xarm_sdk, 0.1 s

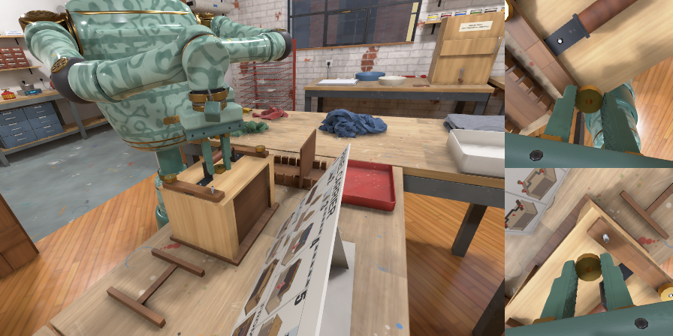R 555 -52 238, 0 0 -100, -19 -98 0, 25. L 371 49 239, 0 0 -100, -37 -93 0, 27. Base. Camera 962 -253 457, -73 51 -46, 60 80 -7
right.set_servo_cartesian([554.6, -52.5, 237.8, 179.9, -0.1, -10.9])
right.set_gripper_position(193)
left.set_servo_cartesian([370.7, 49.4, 238.7, 179.9, -0.1, -21.9])
left.set_gripper_position(207)
base.move(0.0, 0.0, 0.0)

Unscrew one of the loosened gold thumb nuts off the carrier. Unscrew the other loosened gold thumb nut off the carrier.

right.set_servo_cartesian([549.0, -37.9, 233.3, 179.9, -0.1, -35.3])
right.set_gripper_position(122)
left.set_servo_cartesian([376.4, 34.9, 234.1, 180.2, -0.5, -45.0])
left.set_gripper_position(121)
base.move(-0.1, 0.0, 0.0)
